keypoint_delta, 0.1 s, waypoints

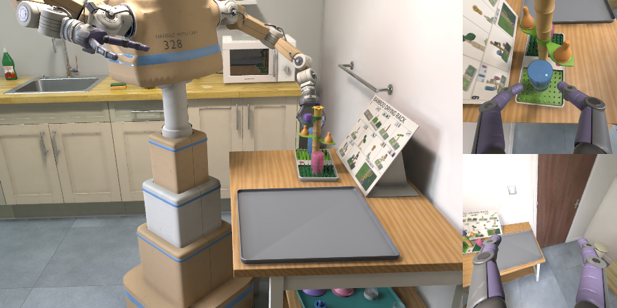R -266 155 1074, 90 29 -31, -33 -1 -95, 126, tips 0 -74 146, 0 74 147. L 337 571 1682, 4 75 -66, -100 0 -5, 57, tips 0 37 146, 0 -37 146. Base. Camera 713, -1 38 92, 100 2 0

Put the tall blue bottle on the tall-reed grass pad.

R500500500499500500499500500 L494489543478499499521499500t500511500i500488500 B500500500
